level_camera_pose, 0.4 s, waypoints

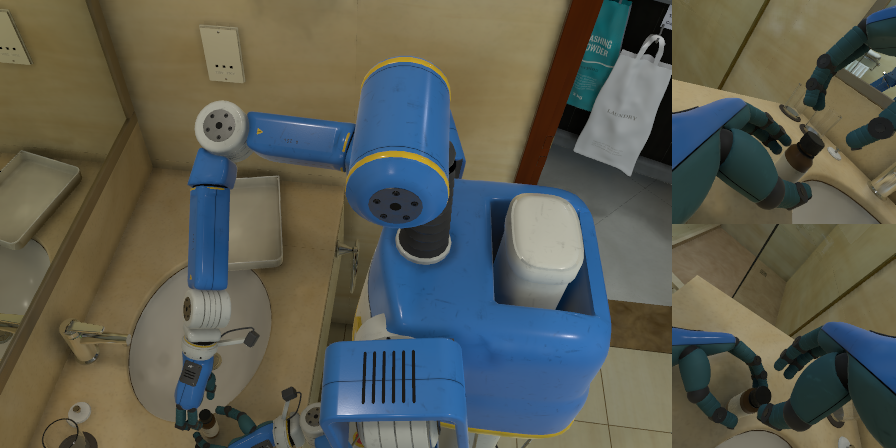R -258 1151 483, 0 100 0, -38 0 -92, 44, tips 15 17 125, 24 76 126, 6 76 126. L -254 1226 480, -83 21 52, 53 0 85, 49, tips 15 -14 124, 21 -79 125, 4 -79 126. Base. Camera 1274, 0 78 63, 100 0 0
R435788371500600500462500408044t500500500i500500500m500500500 L437806370417521552553500585049t500500500i500500500m500500500 B500500500

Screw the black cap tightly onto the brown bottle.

R435790372500600500461500408044t500499500 L437806370417521551552500585024t500488500i500514500m500515500
